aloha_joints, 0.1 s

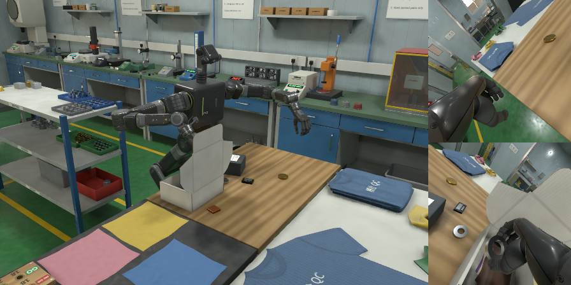R joints 117 102 -109 131 69 -56 29, 382 -390 967, 12 1 -99, 99 10 12, 54, tips 15 10 125, 22 78 125, 4 79 126, -12 73 121, -27 74 109. L joints 64 71 -58 108 72 -56 17, 510 324 943, 8 -4 -100, -94 33 -9, 30, tips 15 -24 125, 21 -69 125, 4 -69 125, -13 -70 122, -28 -72 109. Torso joints 268. Base. Camera 1434 -1524 1659, -61 70 -36, 75 66 1
[1.117, 1.245, -1.007, 1.877, 1.250, -0.972, 0.295, 0.31, 0.015, -0.024, 0.125, 0.021, -0.069, 0.125, 0.004, -0.069, 0.125, -0.013, -0.070, 0.122, -0.028, -0.072, 0.109, 2.036, 1.779, -1.911, 2.279, 1.199, -0.971, 0.502, 0.56, 0.015, 0.010, 0.125, 0.022, 0.078, 0.125, 0.004, 0.079, 0.126, -0.012, 0.073, 0.121, -0.027, 0.074, 0.109, 0.268, 0.000, 0.000, 0.000]

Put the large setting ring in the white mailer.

[1.117, 1.245, -1.007, 1.877, 1.250, -0.971, 0.295, 0.31, 0.015, -0.025, 0.125, 0.021, -0.068, 0.125, 0.004, -0.069, 0.125, -0.012, -0.069, 0.122, -0.028, -0.071, 0.109, 2.010, 1.809, -1.891, 2.156, 1.286, -0.916, 0.336, 0.41, 0.016, 0.038, 0.120, 0.021, 0.060, 0.122, 0.004, 0.067, 0.123, -0.012, 0.073, 0.121, -0.027, 0.074, 0.109, 0.268, 0.000, 0.000, 0.000]
